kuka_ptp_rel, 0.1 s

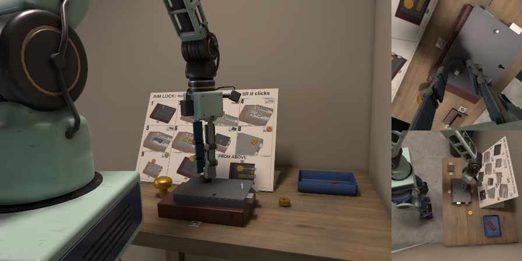R joints 19 27 -2 116 2 37 34, 433 -151 93, 0 0 -100, -83 -56 0, 40. Torso joints 435. Base. Camera -299 -247 304, 97 15 -16, 15 -99 -5

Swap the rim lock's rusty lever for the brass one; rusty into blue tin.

PTP_REL {A1 0.38, A2 -1.09, A3 0.15, A4 -0.37, A5 -0.19, A6 1.44, A7 -1.09}
